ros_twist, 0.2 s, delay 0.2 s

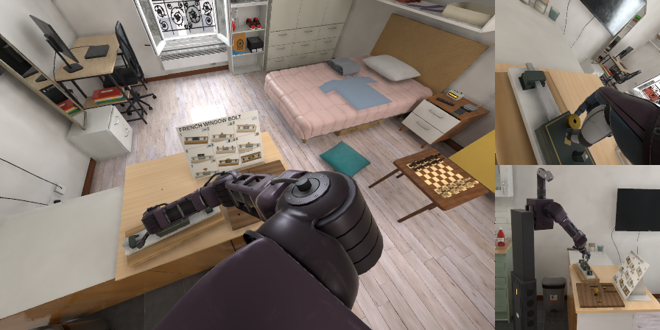R 508 45 114, 0 0 -100, 99 11 0, 14, tips 12 22 104, 12 59 105, 6 37 55, -8 34 49, -18 33 44. Base. Head -48 55. Camera 99 -56 810, 38 -42 -82, -74 -67 0

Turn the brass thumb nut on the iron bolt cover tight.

twist: {linear: {x: 0.002, y: 0.000, z: 0.000}, angular: {x: 0.00, y: -0.01, z: 0.96}}
gripper: {position: 0.013}
thumb: {thumb_x: 0.000, thumb_y: 0.000, thumb_z: 0.000}
index: {index_x: 0.000, index_y: 0.000, index_z: 0.000}
middle: {middle_x: 0.000, middle_y: 0.000, middle_z: 0.000}
ring: {ring_x: 0.000, ring_y: 0.000, ring_z: 0.000}
little: {little_x: 0.000, little_y: 0.000, little_z: 0.000}
cmd_vel: {linear: {x: 0.000, y: 0.000}, angular: {z: 0.00}}
head: {pan: 0.00, tilt: 0.00}
